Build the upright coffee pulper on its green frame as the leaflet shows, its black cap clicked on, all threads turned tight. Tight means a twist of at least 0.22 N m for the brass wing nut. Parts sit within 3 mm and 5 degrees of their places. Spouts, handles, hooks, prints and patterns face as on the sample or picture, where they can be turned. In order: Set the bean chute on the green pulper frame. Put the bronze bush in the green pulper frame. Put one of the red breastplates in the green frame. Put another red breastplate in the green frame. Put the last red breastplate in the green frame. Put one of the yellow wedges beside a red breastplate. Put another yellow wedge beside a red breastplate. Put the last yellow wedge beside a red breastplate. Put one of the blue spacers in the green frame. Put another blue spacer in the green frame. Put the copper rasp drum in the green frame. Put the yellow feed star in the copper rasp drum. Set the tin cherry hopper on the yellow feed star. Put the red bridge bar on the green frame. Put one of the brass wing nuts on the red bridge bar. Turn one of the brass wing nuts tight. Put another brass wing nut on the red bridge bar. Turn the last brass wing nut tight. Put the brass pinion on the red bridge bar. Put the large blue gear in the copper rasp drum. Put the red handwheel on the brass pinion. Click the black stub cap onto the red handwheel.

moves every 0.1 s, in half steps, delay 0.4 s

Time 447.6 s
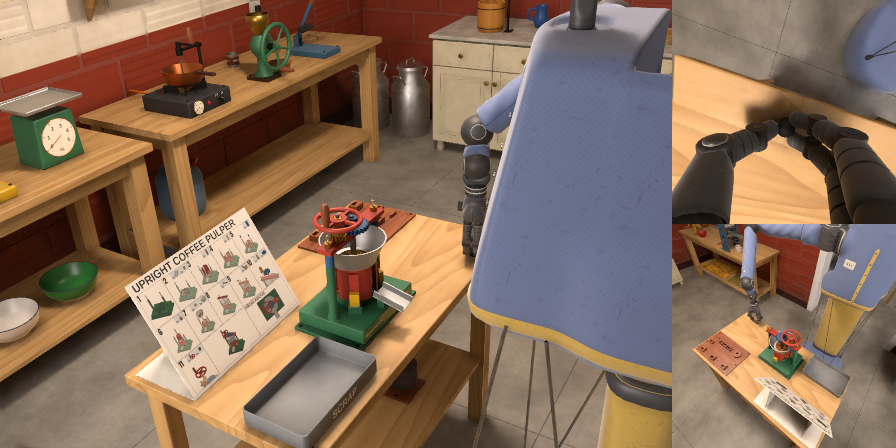C528 R588763687500600500470500405011t500482675i515516677m485515677e671607696

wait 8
R502494496
R502490496
R499482497t500519492i500484495m500487495e514504493
R499480497t500514494i500488496m500491496
R503484497
hold
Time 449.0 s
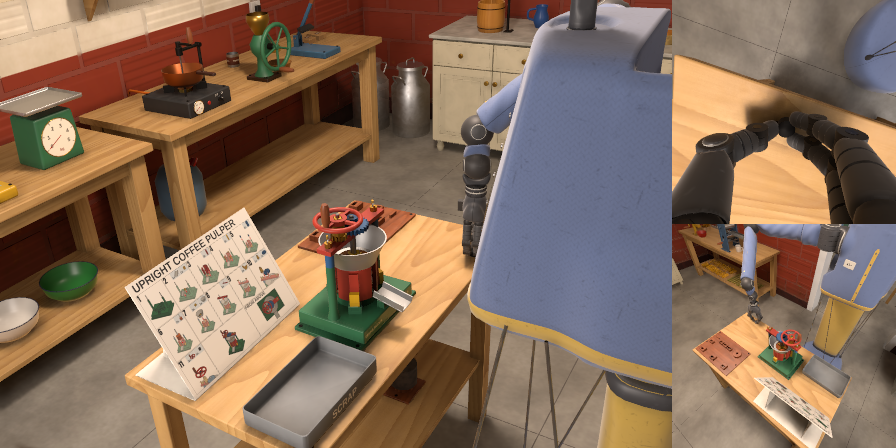C528 R588763687500600500470500405011t500482675i515516677m485515677e672607696

hold
hold
R497484497
R494468493500498500500
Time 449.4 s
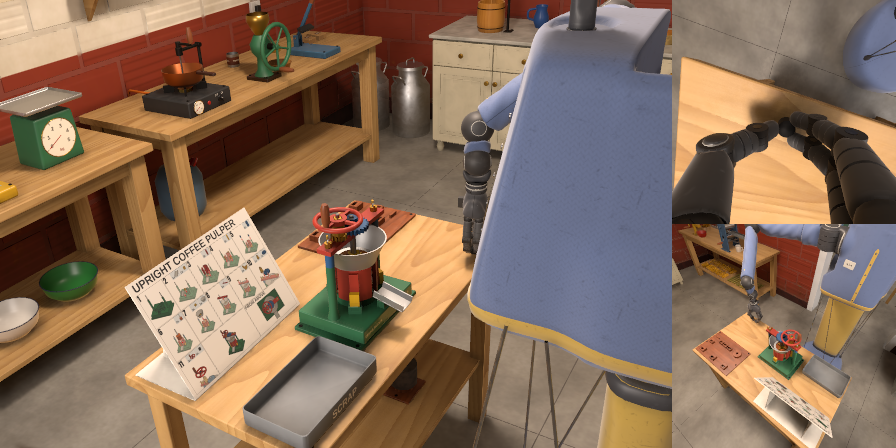C528 R588760687500600500469500405011t500483675i515517678m485515677e674607695

R483446484500494500500
R471432472501492498500
R453424462501488498500t500515494i500486495m500489496
R442420453501486498500t500518492i500484493m500487495
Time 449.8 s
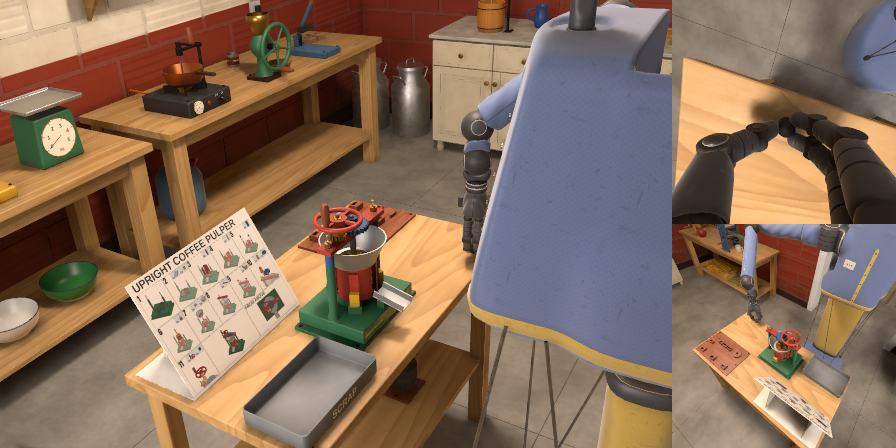C528 R588760687500600500469500405011t500483675i515517678m485516677e675607694

R435420445498484499500t500520491i500482492m500485494
R430424441498484499500t500521490
R430428441499484497500m500485494
R428430440499482497500
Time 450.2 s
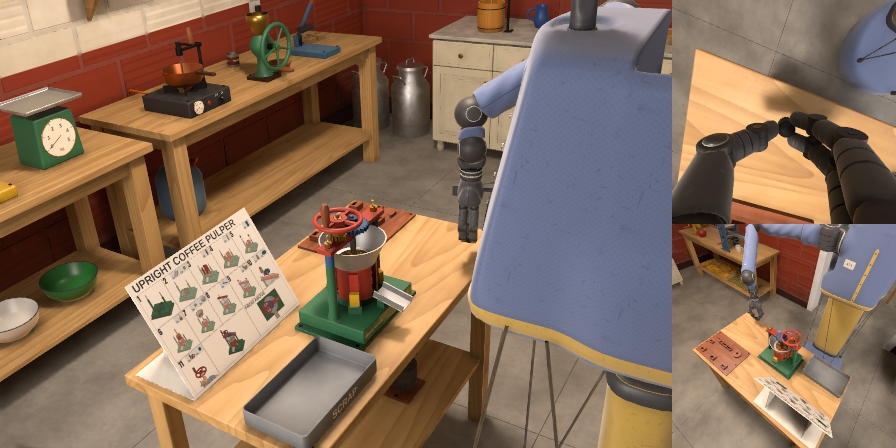C528 R584749684500600500474500404011t500483675i515517678m485516677e675606694

R426430439498480499500
R426432439498482499500e412476522
R427434437498482499500e405470517
R425434438498480499500
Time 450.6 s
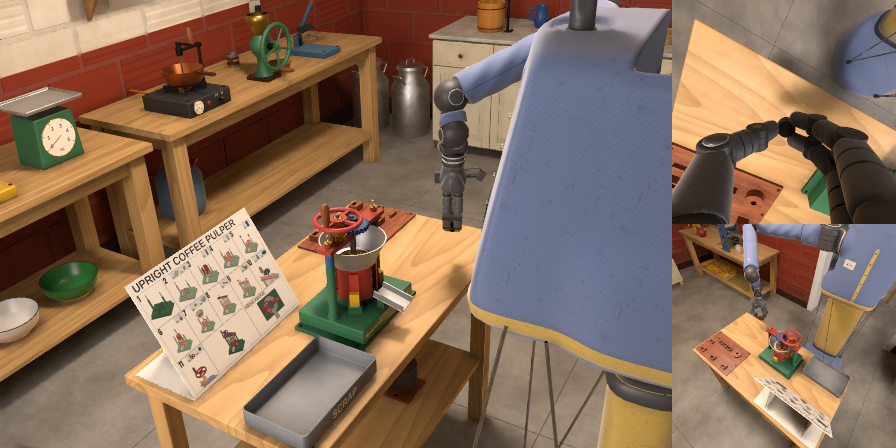C528 R568731672500600500486500401011t500483675i515516677m485515677e663604699

R427434437498480499500t500518492i500484493m500487495
R429432438499482497500t500521490i500482492m500485494
R427434437498482499500e399460501
R427434437500480500500
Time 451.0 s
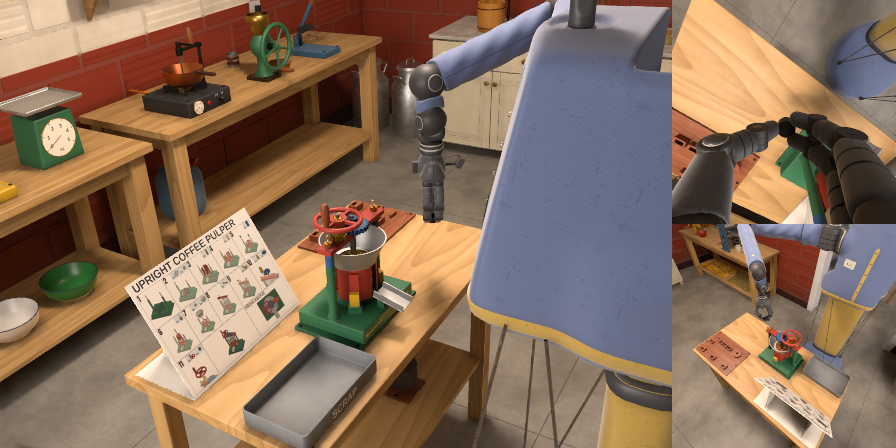C528 R552717660501600499500499400011t500483675i515516677m485515677e643599704

R426434439500480500500
R427434437498482499500t500516493i500486494m500489496
R426436439498482499500t500515494i500486495m500490497
R425436436498482499500t500514494i500487495e407450478
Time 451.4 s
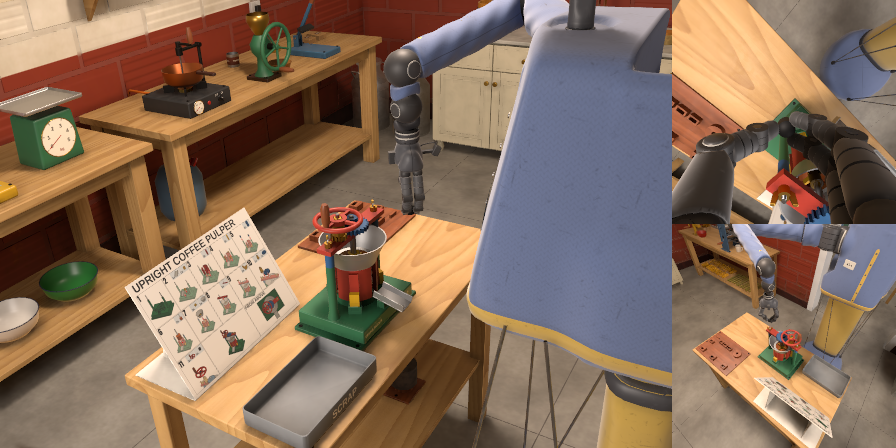C528 R539706649502600499512499401011t500483675i515516677m485515677e621591706

R426440435498484499500e407422468
R424442434498484499500m500490496e405388452
R423450431500484500500t500515494i500486495m500489496e406378441
R425458432499486502500e415416445
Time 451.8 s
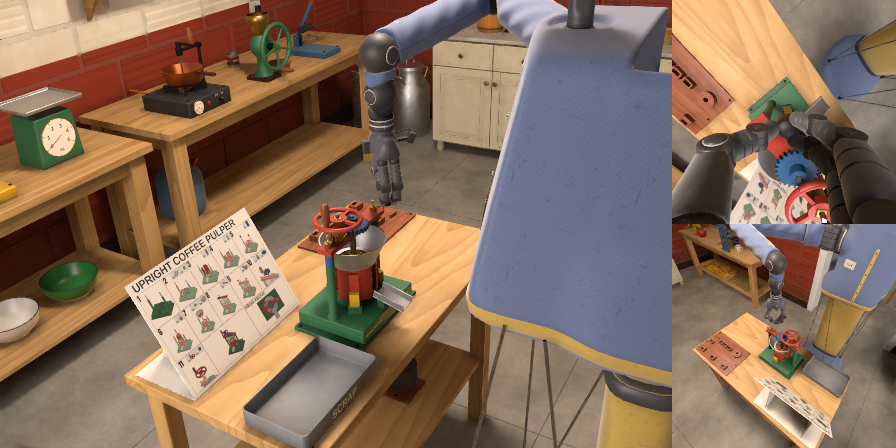C528 R521690635502600499528498404011t500483675i515517677m485515677e598583704

R433480438499488502500t500514494i500487495m500490496e425464458
R446502450497490501500t500516493i500485494m500488495e438498473
R466520468t500515494i500486495m500489496
R486524483
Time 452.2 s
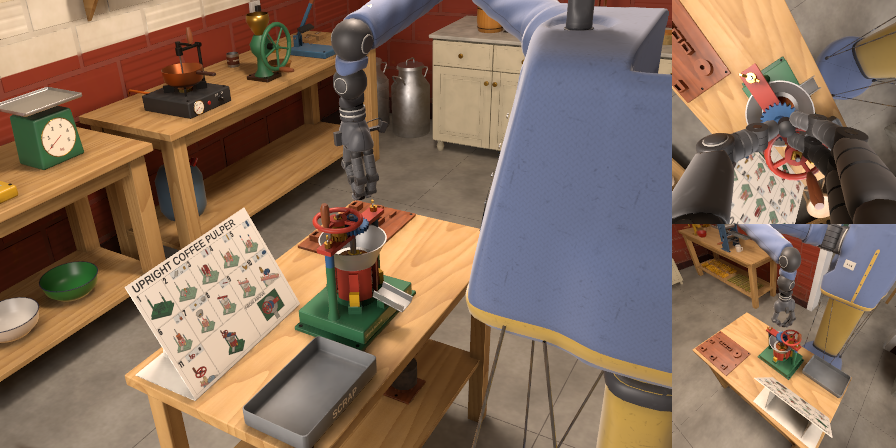C528 R505679622503600499539498408011t500482675i515517678m485515677e576561694

R499520493500498500500
R501510494t500514494i500487494m500490496
hold
hold
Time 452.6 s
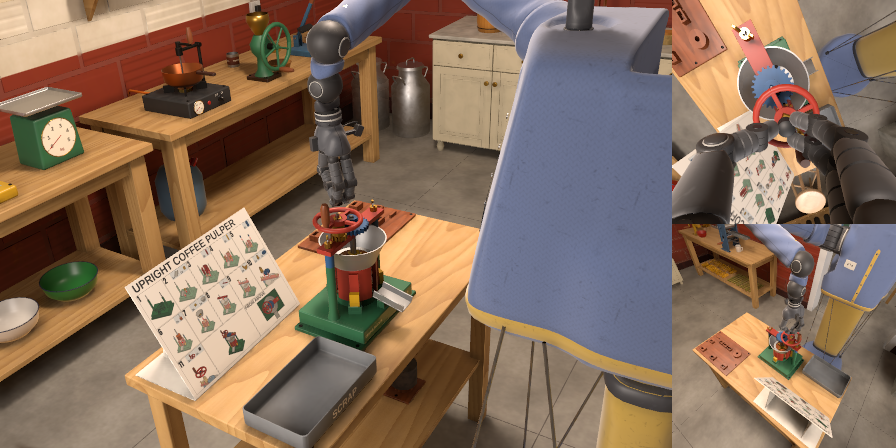C528 R493679612503600498545497411011t500482675i515517678m485515677e561556686

hold
hold
hold
hold
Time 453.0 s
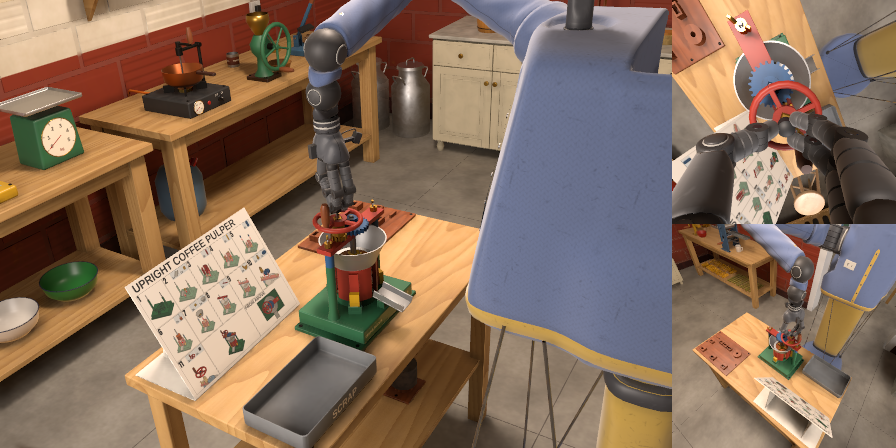C528 R492682611503600498546497411011t500482675i515516677m485515677e559558686

R503498497
hold
hold
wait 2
R502500496
